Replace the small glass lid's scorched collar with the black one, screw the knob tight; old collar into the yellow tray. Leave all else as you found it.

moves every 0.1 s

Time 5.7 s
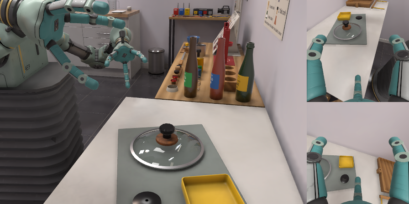C524 R479524371595528485479520404142t500418647i571541647m429541647e453499441 L475579503517540410416459466142t500582647i571459647m429459647e427593600

R498499499 L499499499
B500500504
B500499514
L499498500 B501498528
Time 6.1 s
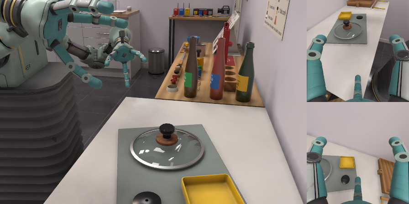C524 R481524373595528487481520404142t500418647i571541647m429541647e454498442 L474579505519540410417458464142t500582647i571459647m429459647e425593601

R499499500 B501497543
B501496556
B501495567
B502495574
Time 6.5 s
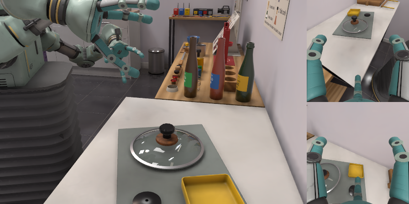C524 R498524391596528502496520402142t500418647i571541647m429541647e460499454 L470579520533540415423458451142t500582647i571459647m429459647e408593606

B502495579
B502495581
B502494580
B502495576
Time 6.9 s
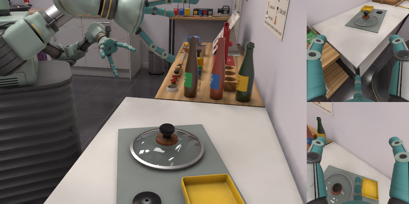C524 R516524420593528523518520404142t500418647i571541647m429541647e465499473 L461579540551540424436458435142t500582647i571459647m429459647e382593610

B501495569
B501496559
B501497547
B501498534
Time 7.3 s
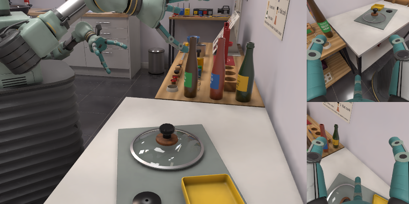C524 R524524441589528536531520407142t500418647i571541647m429541647e466499488 L452579551561540432446459427142t500582647i571459647m429459647e360593609

B500499519
hold
hold
hold
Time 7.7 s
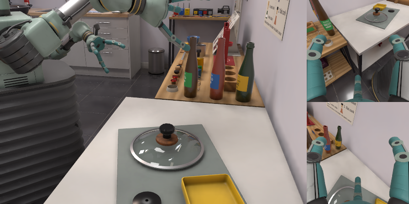C524 R526524446588528539535520408142t500418647i571541647m429541647e466499491 L450579554564540434448458425142t500582647i571459647m429459647e356593609

hold
hold
R497506496498500505500t500504500i497498500m503498500
R495515493496500511500t500512500i490494500m510494500
R493528489493500519500i490494500m510494500
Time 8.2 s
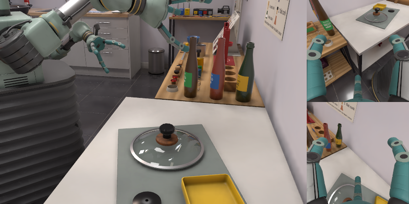C524 R525526445586533539534520408137t500423647i566538647m434538647e466499490 L450579553563540434448458425142t500582647i571459647m429459647e356593609

R491539486492500523500t500510499i491495499m509495499
R489549484490500525500t500506500i491495500m509495500
R488555482489500525500t500505500i490495500m510495500
R487557481489501524500t500505500i491495500m509495500e519531500
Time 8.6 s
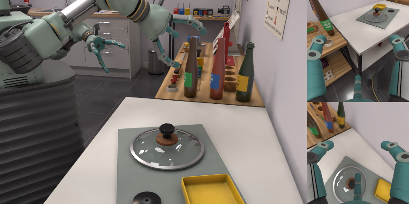C524 R521543440572560533528519406111t500434647i554531647m446531647e471503489 L450579553563540434448459425142t500582647i571459647m429459647e356593609

R487558481489502523500t500506500i496498500m504498500e519537502
R487558481488502523500t500508500i497498500m503498500e519543503
R488559481488502524500t500500501i495497500m505497500e520552504
R488558482487501527500t500511501i479488498m521488498e518557504
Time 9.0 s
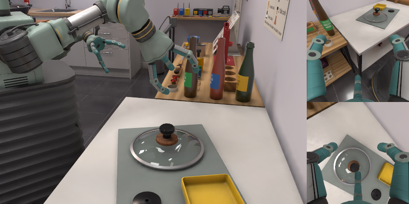C524 R517564433552582522522512403097t500441647i548528647m452528647e477517489 L450579553563540434448458425142t500582647i571459647m429459647e356593609

R488558482486502530500t500503500i500499500m500499500e515561503
R489554483486501533500t500505499i499499500m501499500e512558501
R491550484486501534500t500498499i510506500m490506500e510554497
R493539487490501528500
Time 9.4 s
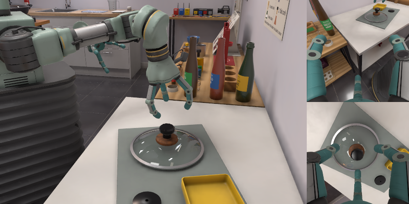C524 R512584427517598506517503402087t500446647i543525647m457525647e482536489 L450579553563540434448458425142t500582647i571459647m429459647e356593609

R494529490493501519500
R496515494
R497506497499500503500
hold
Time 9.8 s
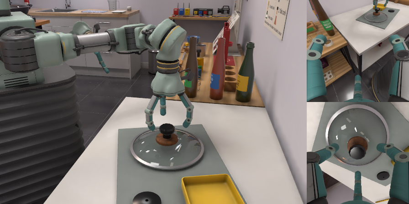C524 R510593424500600500516500401094t500445647i548528646m452528646e484544488 L450579553563540434448459425142t500582647i571459647m429459647e356593609

hold
hold
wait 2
R499498499
hold
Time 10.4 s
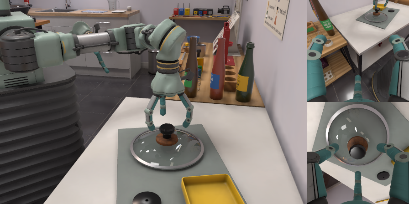C524 R510592424500600500516500401094t500445647i548528646m452528646e484544488 L450579553563540434448458425142t500582647i571459647m429459647e356593609

hold
hold
R500503500t500505500i496497500m504498500
R501508501t500512500i489494500m511494500
R501514502t500512500i489494500m511494500
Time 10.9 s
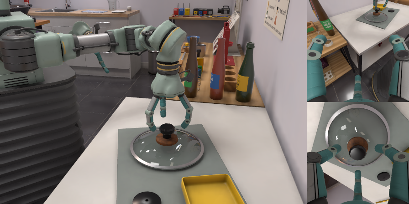C524 R510593424500600500516500401085t500450647i544525646m456526646e484545488 L450579553563540434448459425142t500582647i571459647m429459647e356593609

R500515501t500511500i489494500m510494500
R499513500t500512500i490494500m510494500
R499509499t500512500i490494500m510494500
R500505499500498500500t500512500i490494500m510494500
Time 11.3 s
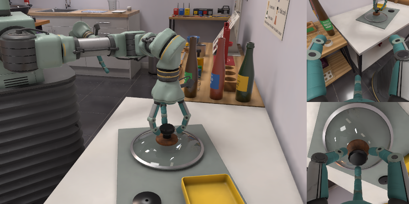C524 R510599425500600500516500401052t500467647i530517646m470518646e483550488 L450579553563540434448458425142t500582647i571459647m429459647e356593609

R499502499500495500500t500506500i495497500m508495500
R499499499500489500500t500505500i496497500m504497500
R499498499500480500500t500503499i498499499m502499499
R500499499500463500500t500508497i492495497m508496497e499482503
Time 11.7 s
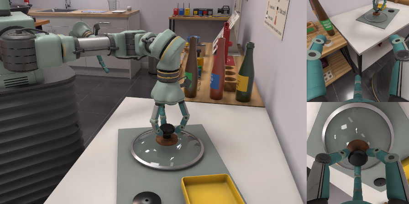C524 R510599425500600500532500405042t500472647i525515646m474514646e483549488 L450579553563540434448458425142t500582647i571459647m429459647e356593609

R500500499500446500500t500512495i486491494m514493494
R500499499500435500500t500513495i485490494m516492494
R499499499500431500500t500513495i486491494
R500499499500431500500m515493494
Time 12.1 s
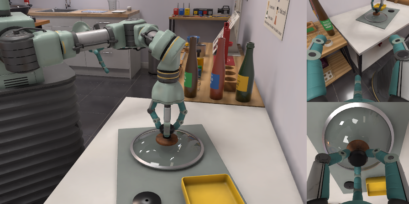C524 R510599425500600500589500454039t500473646i524514646m476513646e483540489 L450579553563540434448458425142t500582647i571459647m429459647e357594609

R500499499500431500500e498470498
R500499499500431500500
R500499499500430500500
R499499499500430501500
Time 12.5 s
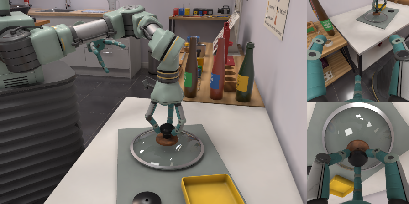C524 R510599425500600500597500525039t500473646i524514646m476513646e482530488 L450579553563540434448459425142t500582647i571459647m429459647e356593609

R500499499500430501500e498471492
R500499499500431501500
R500499499500431500500
R499499499500431500500e496471489
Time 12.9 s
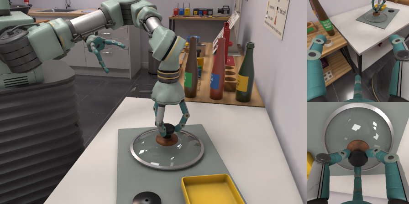C524 R510599425500600500546500589039t500473646i524514646m476514646e481519485 L450579553563540434448458425142t500582647i571459647m429459647e356593609

R499499499500431500500
R499499499500431500500
R499499499500431500500e496471483
R499499499500430500500
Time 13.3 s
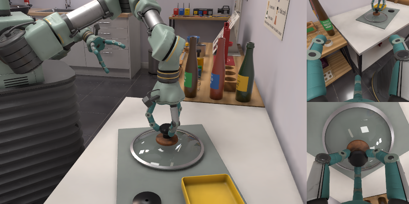C524 R510599425500600500455500589039t500473646i524514646m476514646e480509479 L450579553563540434448458425142t500582647i571459647m429459647e356593609

R499499499500430500500
R499499499500430500500i487490494m515493494e496472476
R499499499500431500500
R499499499500431500500e495473470
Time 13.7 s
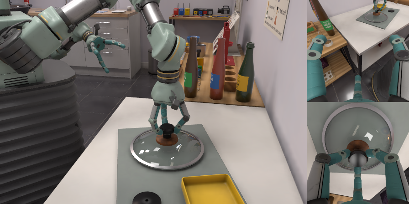C524 R510599425500600500403500525039t500473646i524514646m476514646e478498470 L450579553563540434448458425142t500582647i571459647m429459647e356593609

R499499499499431500500
R499499499499431500500
R499499499500432500500
R499499499500439500500
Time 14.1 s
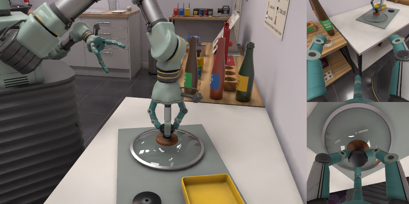C524 R510599425500600500416500445039t500473646i524514646m476514646e476489459 L450579553563540434448458425142t500582647i571459647m429459647e356593609

R500499499500450500500
R500499499500469500500
R500499499500485500500
hold
